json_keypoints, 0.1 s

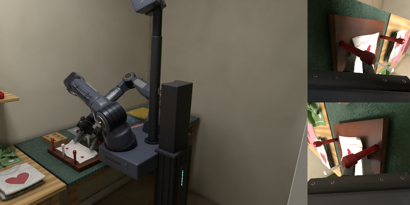R 457 142 51, 0 71 -70, 0 -70 -71, 16. L 297 142 51, 0 71 -71, 0 71 71, 16. Base. Camera -712 883 680, 59 -76 -27, -78 -62 4
{"right": {"points": [456.6, 56.8, 135.6, 456.9, 154.7, 63.9, 457.0, 129.5, 38.5]}, "left": {"points": [296.7, 57.4, 135.7, 296.8, 155.0, 63.6, 296.7, 129.7, 38.3]}, "base": [0.0, 0.0, 0.000]}

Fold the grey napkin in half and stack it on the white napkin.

{"right": {"points": [456.8, 48.7, 144.2, 457.2, 146.6, 72.5, 457.3, 121.4, 47.1]}, "left": {"points": [296.3, 48.9, 144.2, 296.4, 146.5, 72.1, 296.4, 121.2, 46.8]}, "base": [0.0, 0.1, 0.000]}
